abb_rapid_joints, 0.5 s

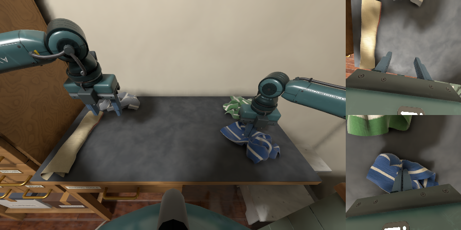R joints 83 57 -89 100 86 -87 54, 464 -287 877, -1 -1 -100, -18 -98 1, 2. L joints 106 51 -93 114 -86 91 -117, 440 201 1009, 17 1 -99, 0 -100 -1, 60. Torso joints 354. Base. Head 0 42. Camera 113 0 1288, 74 0 -67, 0 -100 0
T_ROB_R: MoveAbsJ [83.4,56.7,-89.3,100.2,85.5,-86.7,53.9], vmax, fine, tool0;
T_ROB_R: g_MoveTo 2.0;
T_ROB_L: MoveAbsJ [105.5,51.0,-92.5,113.9,-86.1,90.8,-117.5], vmax, fine, tool0;
T_ROB_L: g_MoveTo 60.4;
Set_torso [353.8];
Set_base [0.0,0.0,0.0];
Set_head [0.1,42.1];

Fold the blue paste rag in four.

T_ROB_R: MoveAbsJ [84.9,56.7,-88.2,100.4,86.7,-88.8,54.0], vmax, fine, tool0;
T_ROB_R: g_MoveTo 0.0;
